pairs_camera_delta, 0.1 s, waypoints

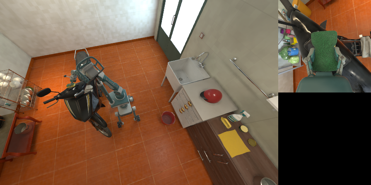R -942 -105 1356, -52 77 37, -21 -54 82, 47. Base. Camera 1493, 0 -47 -88

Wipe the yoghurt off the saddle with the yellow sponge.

position x=+22 y=-2 z=+2 rotation rx=+3.5 ry=+0.8 rz=-1.6 grip=-2 | base forward=+1 left=+0 turn_left=+0.0
